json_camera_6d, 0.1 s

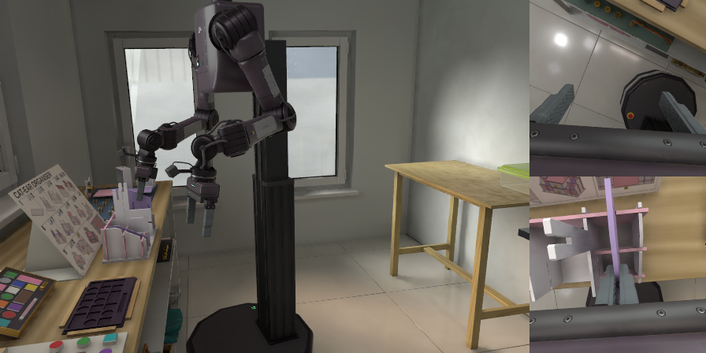R -449 73 1381, -23 96 18, -18 -22 96, 4. L -177 129 1021, -12 98 14, -50 -18 84, 110. Base. Camera 1251, -3 -97 -22
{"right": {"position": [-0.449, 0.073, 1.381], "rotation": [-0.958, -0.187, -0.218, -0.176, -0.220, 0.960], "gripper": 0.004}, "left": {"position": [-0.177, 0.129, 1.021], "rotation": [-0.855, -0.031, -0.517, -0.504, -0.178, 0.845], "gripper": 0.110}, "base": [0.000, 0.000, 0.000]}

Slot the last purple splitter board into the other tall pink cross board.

{"right": {"position": [-0.448, 0.077, 1.382], "rotation": [-0.958, -0.187, -0.217, -0.175, -0.221, 0.960], "gripper": 0.000}, "left": {"position": [-0.177, 0.129, 1.021], "rotation": [-0.855, -0.031, -0.517, -0.505, -0.178, 0.845], "gripper": 0.110}, "base": [0.000, 0.000, 0.000]}
